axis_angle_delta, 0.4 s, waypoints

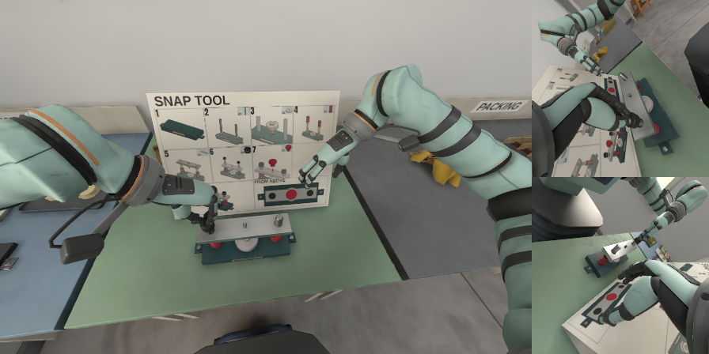R 463 -192 932, 0 0 -100, -24 97 0, 67, tips 12 -1 104, 18 79 106, 4 79 105. L 386 61 943, 0 0 -100, -24 97 0, 0, tips 13 -33 104, 18 -44 106, 4 -43 106. Base. Camera 221 -14 1241, 64 -13 -76, -15 -99 4

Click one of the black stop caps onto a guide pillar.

right position: 0.0 0.0 0.0; gripper: 6.7; thumb: 0.0 0.0 0.0; index: 0.0 0.0 0.0; middle: 0.0 0.0 0.0
left position: 0.0 0.0 -0.5; rotation: 0.72 0.56 0.41 0.4; thumb: 0.1 -1.1 -0.4; index: -0.1 0.8 -0.3; middle: 0.0 0.5 -0.2
base: 0.0 0.0 0.0
